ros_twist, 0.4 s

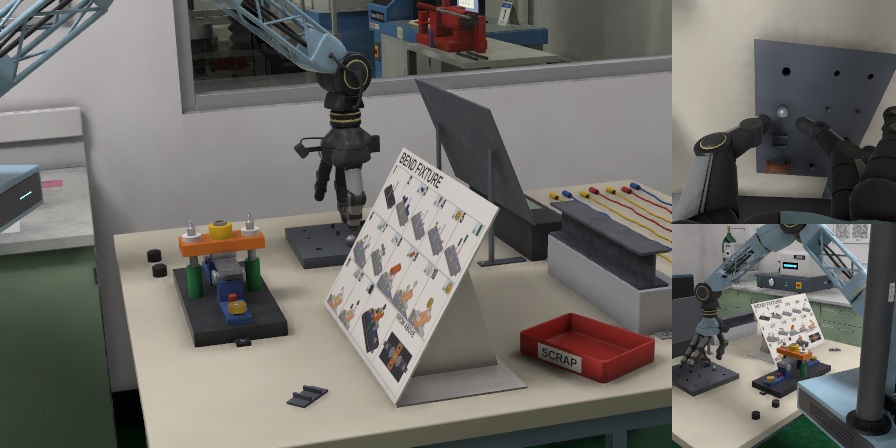R 765 292 85, 0 0 -100, -36 93 0, 31, tips 0 -28 176, 30 124 157, 0 26 178, -30 122 160. Base. Camera 1010 -1709 642, -13 95 -27, 99 12 -4

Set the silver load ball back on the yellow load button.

twist: {linear: {x: 0.001, y: 0.002, z: -0.010}, angular: {x: 0.00, y: 0.00, z: 0.00}}
gripper: {position: 0.032}
thumb: {thumb_x: 0.000, thumb_y: 0.000, thumb_z: 0.000}
index: {index_x: 0.000, index_y: 0.000, index_z: 0.000}
middle: {middle_x: 0.000, middle_y: 0.000, middle_z: 0.000}
ring: {ring_x: 0.000, ring_y: 0.000, ring_z: 0.000}
cmd_vel: {linear: {x: 0.000, y: 0.000}, angular: {z: 0.000}}
